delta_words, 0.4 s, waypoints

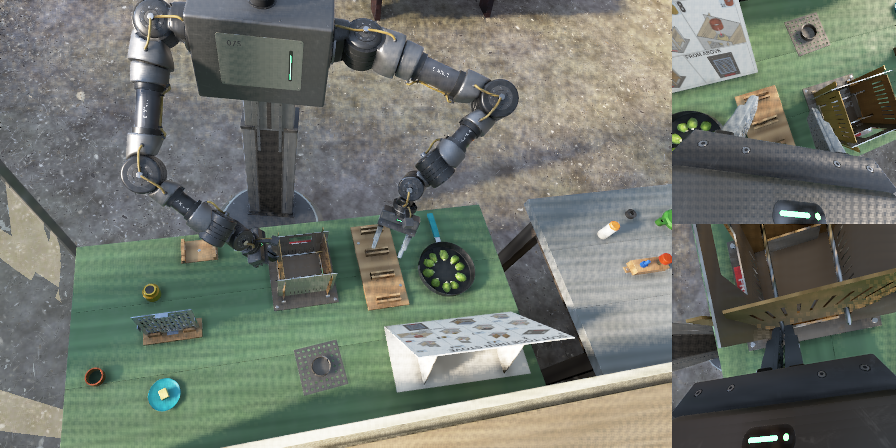R -50 1387 619, 49 87 9, 18 0 -98, 5. L 290 1203 581, -19 82 -54, -94 0 33, 70. Base. Camera 1460, 10 87 47, 99 -11 0

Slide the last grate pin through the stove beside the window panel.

R right 1 away 1 tipaway 0 open 25 L right 0 B500500500
